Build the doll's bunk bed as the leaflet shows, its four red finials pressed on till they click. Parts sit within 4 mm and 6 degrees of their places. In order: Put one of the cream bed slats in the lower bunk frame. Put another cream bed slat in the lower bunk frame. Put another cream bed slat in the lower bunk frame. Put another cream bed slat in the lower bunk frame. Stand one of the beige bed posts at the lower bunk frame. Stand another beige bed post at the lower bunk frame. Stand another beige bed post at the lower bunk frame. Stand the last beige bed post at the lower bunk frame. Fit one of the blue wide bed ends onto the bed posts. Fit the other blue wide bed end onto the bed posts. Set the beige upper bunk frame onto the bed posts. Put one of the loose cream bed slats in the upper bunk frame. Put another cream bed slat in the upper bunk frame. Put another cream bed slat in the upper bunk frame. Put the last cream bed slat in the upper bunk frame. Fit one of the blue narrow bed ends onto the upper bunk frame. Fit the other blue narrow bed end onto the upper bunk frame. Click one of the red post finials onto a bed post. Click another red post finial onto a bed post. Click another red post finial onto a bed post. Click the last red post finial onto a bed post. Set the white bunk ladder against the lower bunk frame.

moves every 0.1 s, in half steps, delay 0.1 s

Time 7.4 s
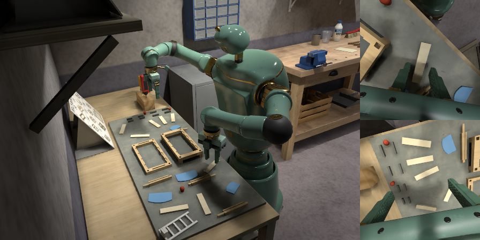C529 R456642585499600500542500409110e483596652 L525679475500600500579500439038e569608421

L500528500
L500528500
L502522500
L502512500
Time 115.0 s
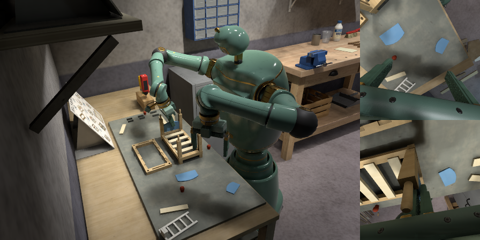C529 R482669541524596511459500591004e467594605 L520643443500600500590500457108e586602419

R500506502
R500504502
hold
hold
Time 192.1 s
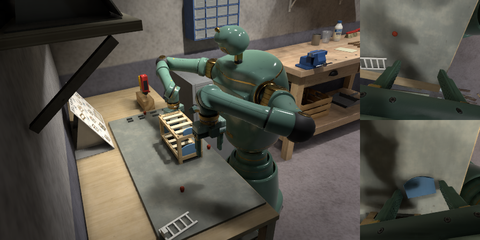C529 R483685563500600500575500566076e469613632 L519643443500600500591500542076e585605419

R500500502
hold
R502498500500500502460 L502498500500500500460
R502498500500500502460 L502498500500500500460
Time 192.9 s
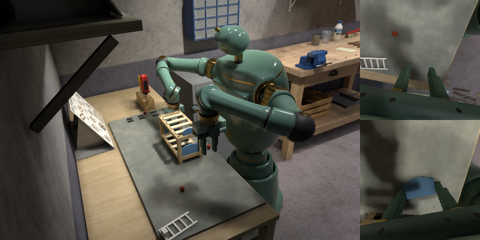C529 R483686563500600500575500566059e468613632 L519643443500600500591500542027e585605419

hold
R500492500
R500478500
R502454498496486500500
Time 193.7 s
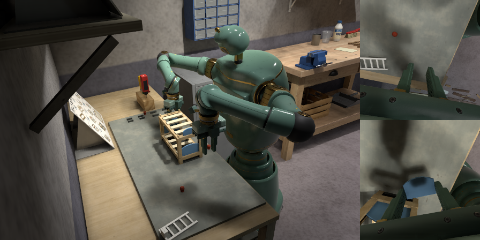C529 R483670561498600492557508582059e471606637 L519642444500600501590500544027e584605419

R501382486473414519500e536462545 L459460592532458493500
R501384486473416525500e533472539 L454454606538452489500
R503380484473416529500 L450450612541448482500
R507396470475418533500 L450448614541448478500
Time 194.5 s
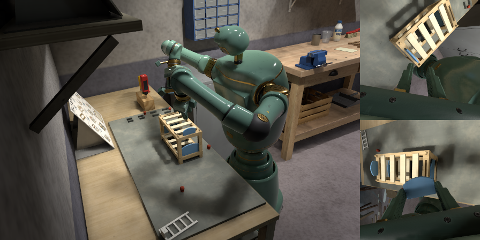C529 R486627547494587450433533566059e479594645 L499623487506586551538451578027e552610429

R530494381474430555500e471484419 L465472591529468473500
R528494397478442549500 L479488571521480483500
R521496425483460537500 L492504544512490494500
R512498458489478522500 L499510522
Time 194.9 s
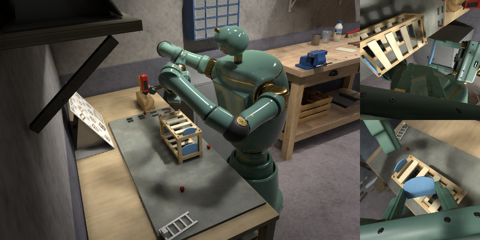C529 R492625523493574433402508519059e472590628 L491617506507572569508430571027e540616438

R505498482494490508500 L500504508500500500500
R502500496
R500500500500500500500
hold
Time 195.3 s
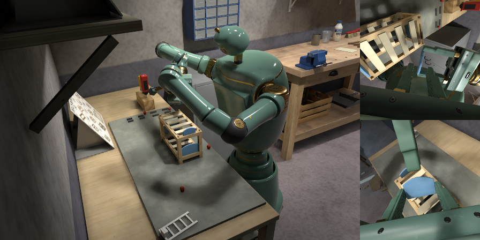C529 R493625517493570429400499508059e471591624 L491618509507571570507429570027e539618439

hold
L502500500
hold
hold
L502502502
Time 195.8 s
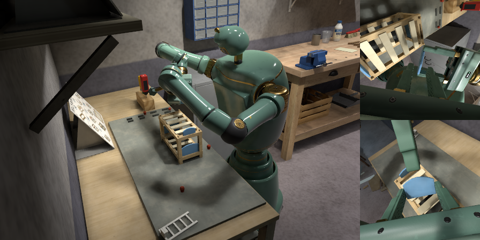C529 R493625517493570429400499509059e471591624 L491618509507571570507429570027e539618438

L502508510502498502500
L503514518
L505518522
L503520524500498500500
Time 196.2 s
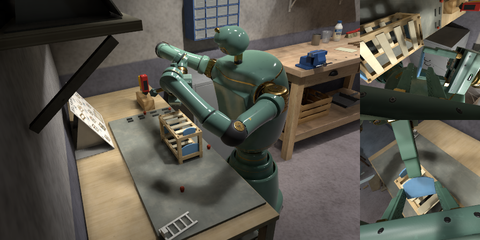C529 R493625517493570429400499509059e471591624 L491620511506570571507429570027e539620438

L503514518
L502508510
L502504504
hold
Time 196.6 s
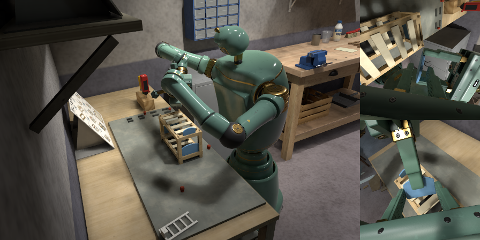C529 R493625517493570429400499509059e471591624 L492623515505570571506429570027e538623439

hold
hold
L502498500500500500473
hold
hold
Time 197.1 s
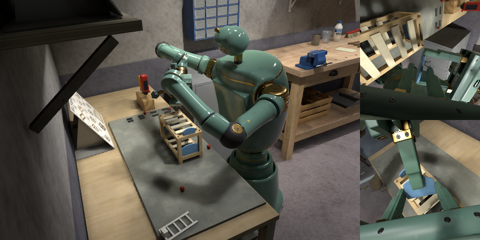C529 R493625517493570429400499509059e471591624 L492624515505570571506429570009e538623439

L500500500
hold
hold
R502498502500500500517
hold
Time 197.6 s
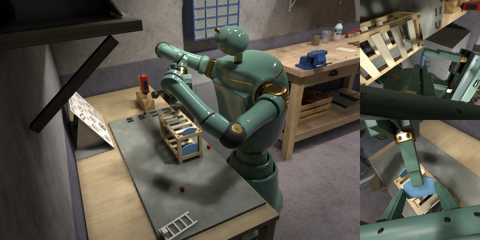C529 R493625517493570429400499509061e471591624 L492624515505570571506429570004e538623439

hold
hold
R502494504
R503486514
R499478530502500500500 L502494498
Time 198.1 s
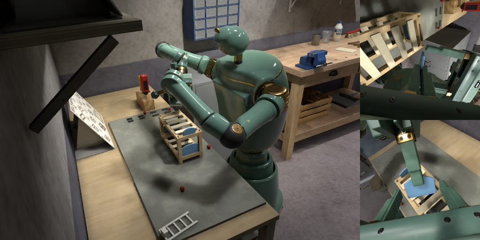C529 R493624518493570429400499509076e471590624 L491624514505570571506429570004e538623439

R494474548506500500500 L500488492
R480486565514500499500 L496492496492496498500
R461512582526500497500 L488504512478490493500
R447530594532500497500 L479520537462482487500
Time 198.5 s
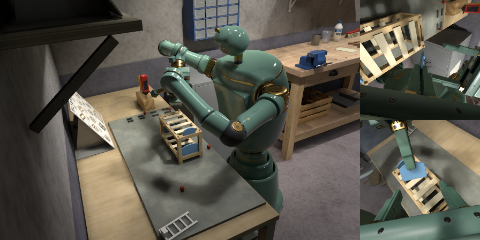C529 R490621529493576435400499509076e474590633 L491623514505573568503432573004e538621439

R440538600536500497500 L472538557449474486500
R438542602540500497500e522506543 L471548569444470488500
R440542600540500497500e519504533 L469550571444468492500
R438540602540502497500e517504527 L471550569446466496500
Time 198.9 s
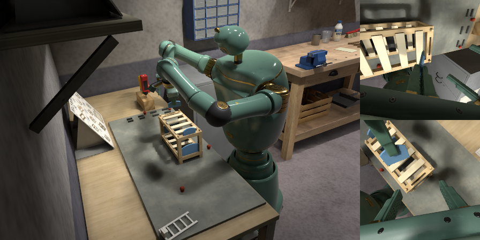C529 R476629551496590457400499508076e479593645 L484631526503593536481465592004e528608452

R438540602540502497500e515502523 L472548565450468500500
R440538600540500497500e513498518 L478540551460474501500
R440536600540500497500 L487530532474484501500
R447530586536500497500 L495518514488492502500
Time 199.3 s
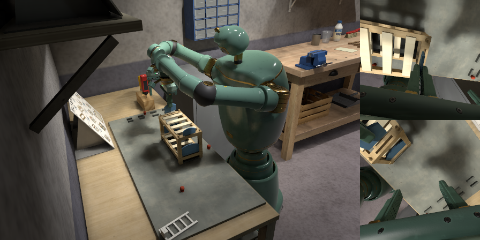C529 R463638573499599484400500508076e483595651 L479641539500600503461497592004e519599476

R462522559526500499500 L500506504
R479512537516500501500 L502500502500500500500
R493504516
hold
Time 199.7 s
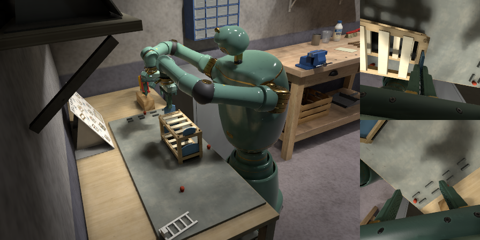C529 R456642585500600499400500508076e483594652 L478643540500600500459500591004e518598481

hold
hold
hold
hold
L500500498502500494500
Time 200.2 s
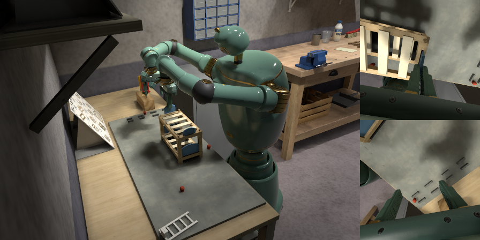C529 R455642585500600500400500508076e483594652 L478643540500600500459500591004e518598481

L500500498504498490500
L498500498506498488500
L498498498506500488500
L498500498
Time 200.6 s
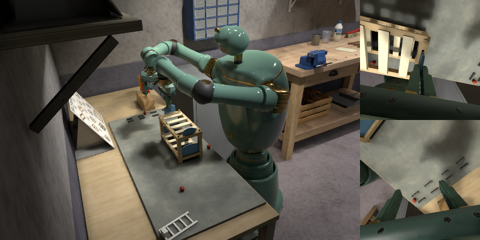C529 R455642585500600500400500508076e483594652 L478643539506600503458500591004e518599482

L502504500500500498500
L502506500
L500506500
L500504500
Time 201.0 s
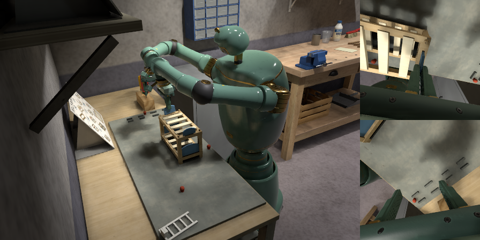C529 R455642585500600500400500508076e483594652 L477644539510599504458501591004e517599482

L500504500
L500504500
L500506500
L502506500498500506500
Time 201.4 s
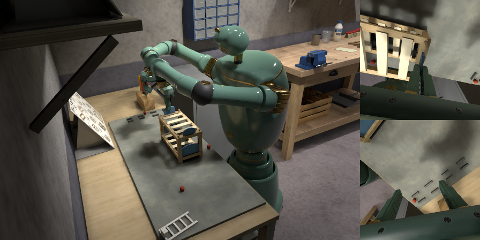C529 R455642585500600500400500508076e483594652 L477645539510599504458501591004e517600482

L504504502496500510500
L506502502494500510500
L504502502494500510500
L502506500
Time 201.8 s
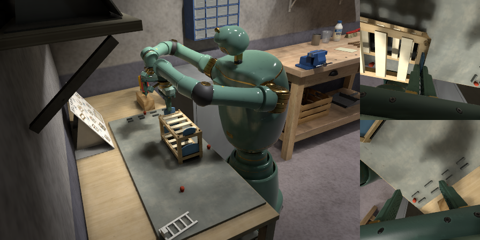C529 R455642585500600500400500508076e483594652 L478646539504600501458501591004e517600481

L502508500
hold
hold
hold
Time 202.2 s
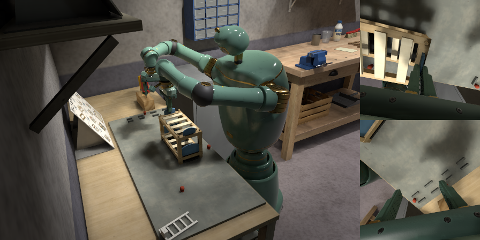C529 R455642585500600500400500508076e483594652 L478647540501600500458500591004e517601480

L500500500500500500500
hold
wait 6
R500500500500500500460 L500498500500500500515
R500500500500500500460
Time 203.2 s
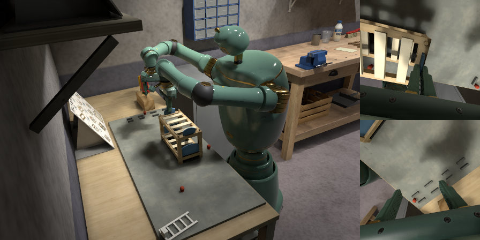C529 R455642585500600500400500508076e483594652 L478647540501600500458501591004e517601481

R502498500500500500468 L502500500
R502498500
R498502504 L502496500
R491516514 L502486500
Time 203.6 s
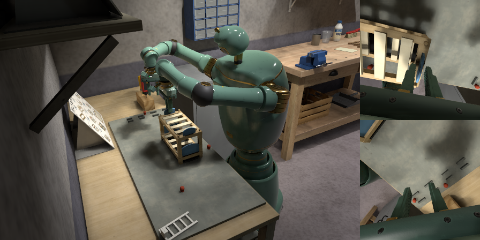C529 R455642585500600500400500508035e483594652 L478647539501600500458501591019e517601481

R479534529502502500500 L506476496
R462554547 L513468475
R450572560 L522468449
R446580566 L533480421
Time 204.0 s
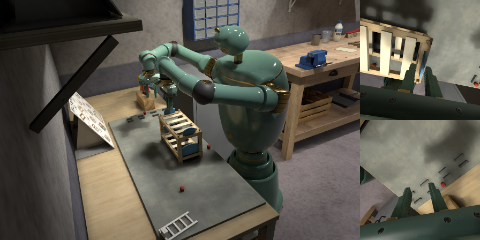C529 R450650591500600501400500509035e484598655 L479643537501600500458501591019e519598478

R446582568 L544492398
R450580564500502500500 L550498390
R456574558 L552500388
R471554539 L550500388
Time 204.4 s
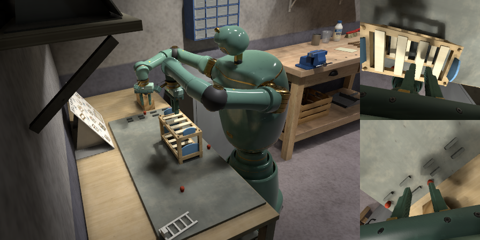C529 R438668605501600500400501510035e486607659 L488640517500600500458500591019e527596458

R485534521 L550500388
L550500388498500500500e579506421
R500502500 L548500388e585510427
L548500388
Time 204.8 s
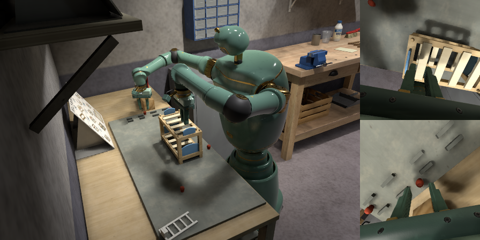C529 R434676611501600500400501510035e486610660 L499640492500600500458500591019e544598437

L548500388
L548504388
L550508388
L550510388
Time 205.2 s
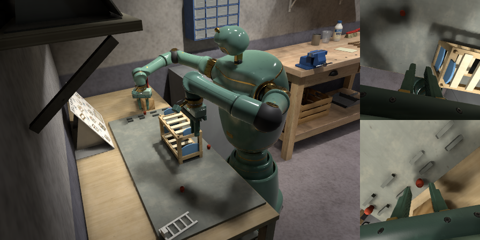C529 R434676610500600500400500510035e486610660 L509641468500600500458500591019e565600425

L544510396
L535506421
L522504449
L511502474
